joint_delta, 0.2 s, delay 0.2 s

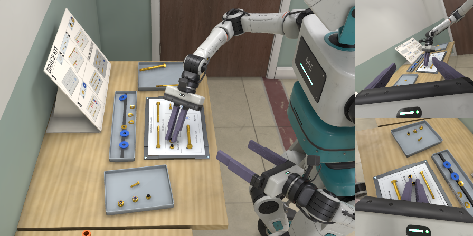R joints 62 48 -77 105 -110 51 -1, 518 -93 26, 33 49 -81, 83 -55 0, 12. L joints -27 24 27 141 100 -57 109, 364 163 214, 60 -80 -7, -77 -55 -33, 128. Torso joints 333. Camera 619 926 1017, -9 -75 -66, -100 10 2

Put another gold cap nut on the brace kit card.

R497500499499497497500514
